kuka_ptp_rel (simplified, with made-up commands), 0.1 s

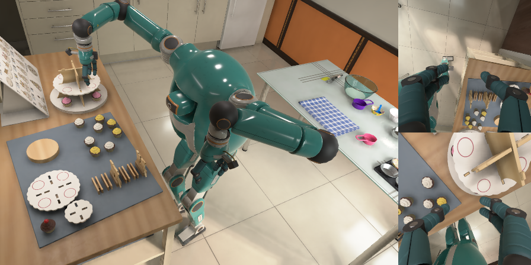R joints 79 97 -54 116 -75 96 -14, 376 -377 193, -3 -5 -100, -59 -81 6, 55, tips 0 -37 146, 12 36 147, -12 36 147. L joints 105 112 -66 123 -61 103 40, 298 380 287, 1 1 -100, 100 1 1, 60, tips 0 39 145, 12 -38 146, -12 -37 146. Torso joints 470. Base. Camera 721 754 981, -50 -53 -69, -80 58 13

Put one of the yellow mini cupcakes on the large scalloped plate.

R: PTP_REL {A1 -0.09, A2 -1.41, A3 -0.23, A4 1.76, A5 -0.68, A6 -0.83, A7 6.85}
L: PTP_REL {A1 0.02, A2 0.07, A3 0.02, A4 0.06, A5 0.03, A6 0.00, A7 0.00}
L: GRIP(60.0)
